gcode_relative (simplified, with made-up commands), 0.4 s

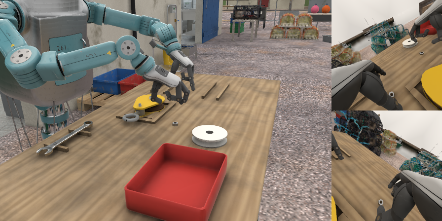R 654 -152 931, -1 24 -97, 99 14 2, 35, tips 15 12 112, 15 81 112, 6 43 74. L 610 64 924, -3 -28 -96, -99 16 -2, 60, tips 14 3 125, 14 -101 125, 6 -44 74. Base. Camera 973 -935 1243, -37 85 -37, 92 39 -2

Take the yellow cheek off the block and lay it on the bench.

T1 G91 G1 X-54.0 Y15.1 Z0.5 A-3.2 B0.6 C-4.4 S35.1
T2 G91 G1 X-34.4 Y-32.8 Z4.7 A-7.0 B1.4 C3.3 S65.3
T2 M100 (thumb) -0.2 1.0 0.1
